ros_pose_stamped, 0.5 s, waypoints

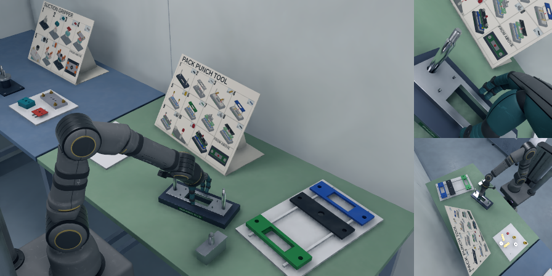R 462 -73 43, -2 0 -100, 97 23 -2, 59, tips 13 4 105, 21 76 106, 6 75 106. Base. Camera -328 -859 1013, 60 57 -56, 69 -73 -1
pose: {position: {x: 0.4615, y: -0.0730, z: 0.0434}, orientation: {x: -0.620, y: -0.785, z: 0.005, w: 0.006}}
gripper: {position: 0.0588}
thumb: {thumb_x: 0.0133, thumb_y: 0.0042, thumb_z: 0.1046}
index: {index_x: 0.0206, index_y: 0.0757, index_z: 0.1056}
middle: {middle_x: 0.0056, middle_y: 0.0754, middle_z: 0.1056}
base: {forward: 0.0000, left: 0.0000, turn_left: 0.000}

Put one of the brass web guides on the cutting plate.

pose: {position: {x: 0.5061, y: -0.0036, z: 0.0934}, orientation: {x: -0.609, y: -0.791, z: 0.008, w: 0.045}}
gripper: {position: 0.0773}
thumb: {thumb_x: 0.0123, thumb_y: -0.0057, thumb_z: 0.1046}
index: {index_x: 0.0197, index_y: 0.0835, index_z: 0.1057}
middle: {middle_x: 0.0056, middle_y: 0.0839, middle_z: 0.1055}
base: {forward: 0.0000, left: 0.0000, turn_left: -0.001}
